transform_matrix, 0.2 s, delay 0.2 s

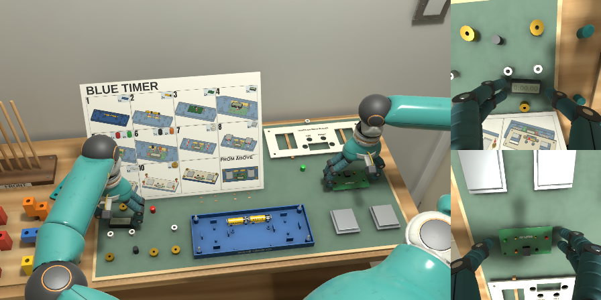R 371 -360 42, 1 1 -100, 50 87 1, 106, tips 0 -62 145, 12 61 147, -12 61 147. L 616 173 39, 1 0 -100, 60 80 0, 62, tips 0 40 145, 12 -39 147, -12 -39 147. Base. Camera -39 354 985, 53 -40 -74, -60 -80 1
right matrix: -0.868 0.497 0.008 0.371 0.497 0.868 0.012 -0.360 -0.001 0.014 -1.000 0.042; gripper: 0.106; thumb: 0.000 -0.062 0.145; index: 0.012 0.061 0.147; middle: -0.012 0.061 0.147
left matrix: -0.802 0.597 0.005 0.616 0.597 0.802 -0.005 0.173 -0.007 -0.001 -1.000 0.039; gripper: 0.062; thumb: 0.000 0.040 0.145; index: 0.012 -0.039 0.147; middle: -0.012 -0.039 0.147
base: 0.000 0.000 0.000

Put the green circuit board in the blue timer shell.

right matrix: -0.868 0.497 0.009 0.371 0.497 0.868 0.012 -0.360 -0.002 0.014 -1.000 0.023; middle: -0.012 0.061 0.146
left matrix: -0.806 0.592 -0.001 0.615 0.592 0.806 -0.009 0.173 -0.005 -0.007 -1.000 0.028; thumb: 0.000 0.040 0.146
